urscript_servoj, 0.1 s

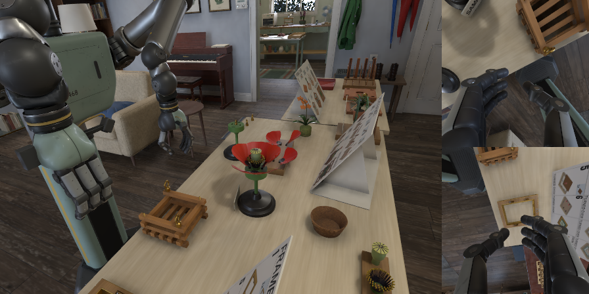R joints 138 48 -134 97 -81 28 136, 526 -371 322, 0 0 -100, 99 -12 0, 20, tips 0 -20 145, 23 18 147, 0 18 146, -23 18 147. L joints 123 11 -125 118 -53 17 -114, 433 47 188, 1 2 -100, -58 -81 -2, 26, tips 0 22 145, 23 -21 147, 0 -21 146, -23 -21 147. Torso joints 744. Base. Camera 919 -588 607, -39 79 -48, 91 41 -7
servoj([2.4040, 0.8415, -2.3405, 1.6998, -1.4147, 0.4969, 2.3757]) # right
rq_move(215) # right
set_thumb([0.000, -0.020, 0.145]) # right
set_index([0.023, 0.018, 0.147]) # right
set_middle([0.000, 0.018, 0.146]) # right
set_ring([-0.023, 0.018, 0.147]) # right
servoj([2.1516, 0.1979, -2.1757, 2.0549, -0.9248, 0.2887, -1.9844]) # left
rq_move(203) # left
set_thumb([0.000, 0.022, 0.145]) # left
set_index([0.023, -0.021, 0.147]) # left
set_middle([0.000, -0.021, 0.146]) # left
set_ring([-0.023, -0.021, 0.147]) # left
set_torso([0.744])
set_base([0.000, 0.000, 0.0000])

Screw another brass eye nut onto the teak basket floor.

servoj([2.4056, 0.8432, -2.3411, 1.7010, -1.4156, 0.4963, 2.3751]) # right
rq_move(214) # right
set_thumb([0.000, -0.019, 0.145]) # right
set_ring([-0.023, 0.018, 0.146]) # right
servoj([2.1659, 0.3256, -2.1932, 2.1152, -0.9886, 0.2797, -1.6007]) # left
rq_move(202) # left
set_thumb([0.000, 0.023, 0.145]) # left
set_middle([0.000, -0.020, 0.146]) # left
set_base([0.000, 0.000, 0.0003])
